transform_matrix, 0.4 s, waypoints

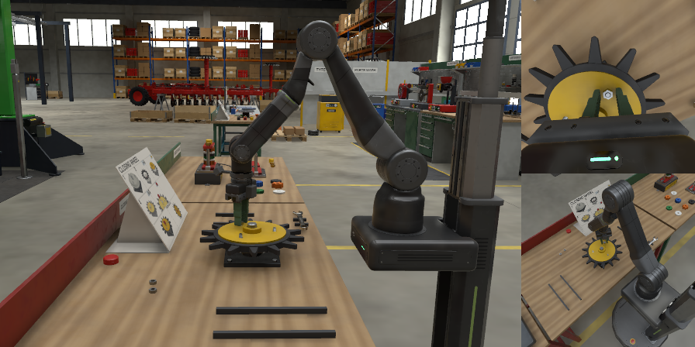R 524 -52 97, 0 0 -100, -48 -88 0, 28. Base. Camera 491 1293 510, -2 -98 -19, -100 2 1
matrix: 0.878 -0.479 0.003 0.524 -0.479 -0.878 0.000 -0.052 0.003 -0.002 -1.000 0.097; gripper: 0.028
base: 0.000 0.000 0.000

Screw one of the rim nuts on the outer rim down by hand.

matrix: 0.878 -0.479 0.002 0.524 -0.479 -0.878 0.000 -0.052 0.002 -0.001 -1.000 0.097; gripper: 0.004
